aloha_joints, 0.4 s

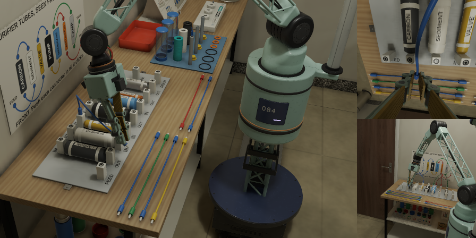R joints 46 44 97 24 49 33, 644 -482 113, 14 30 -94, -98 14 -10, 13. Torso joints 155. Base. Camera 1765 -29 1075, -79 -18 -59, -26 96 5
[0.801, 0.766, 1.697, 0.426, 0.848, 0.583, 0.08, 0.155, 0.000, 0.000, 0.000]

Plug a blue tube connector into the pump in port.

[0.741, 0.726, 1.648, -0.023, 0.939, 1.095, 0.00, 0.155, 0.000, 0.000, 0.000]
